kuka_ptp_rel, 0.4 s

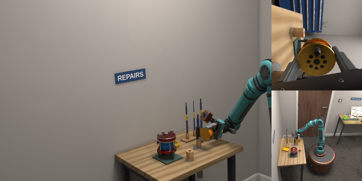R joints 11 5 133 73 105 -66, 506 122 107, -20 98 0, -25 -5 97, 71. Base. Camera -817 1087 722, 90 -37 -20, -40 -92 -8

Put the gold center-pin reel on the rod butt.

PTP_REL {A1 -0.06, A2 0.54, A3 0.10, A4 -0.10, A5 -0.22, A6 -0.56}
GRIP(61.3)
